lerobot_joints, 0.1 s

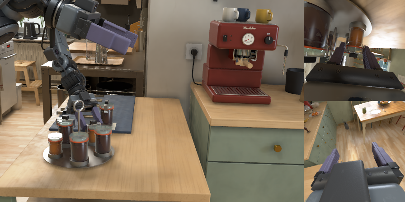R joints -7 22 -6 135 10 -59 16, 526 -291 1227, 93 -9 -36, -10 -100 1, 94. L joints 36 58 -103 94 14 8 48, 382 198 877, 45 -68 -58, 83 56 -1, 51. Torso joints 606. Base. Camera 563 -953 1302, 2 96 -28, 100 -1 4
{"right_j1.pos": -7.5, "right_j2.pos": 22.1, "right_j3.pos": -5.7, "right_j4.pos": 134.5, "right_j5.pos": 10.4, "right_j6.pos": -58.8, "right_j7.pos": 15.7, "right_grip.pos": 100, "left_j1.pos": 36.3, "left_j2.pos": 58.4, "left_j3.pos": -102.7, "left_j4.pos": 93.7, "left_j5.pos": 14.0, "left_j6.pos": 7.7, "left_j7.pos": 48.0, "left_grip.pos": 54, "t1.pos": 606.2, "forward.pos": 0.0, "left.pos": 0.0, "turn_left.pos": 0.0}

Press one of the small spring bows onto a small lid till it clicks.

{"right_j1.pos": -7.5, "right_j2.pos": 22.1, "right_j3.pos": -5.7, "right_j4.pos": 134.5, "right_j5.pos": 10.4, "right_j6.pos": -58.8, "right_j7.pos": 15.7, "right_grip.pos": 100, "left_j1.pos": 36.2, "left_j2.pos": 58.2, "left_j3.pos": -102.7, "left_j4.pos": 93.4, "left_j5.pos": 14.2, "left_j6.pos": 7.8, "left_j7.pos": 48.0, "left_grip.pos": 67, "t1.pos": 606.3, "forward.pos": 0.1, "left.pos": 0.0, "turn_left.pos": 0.0}
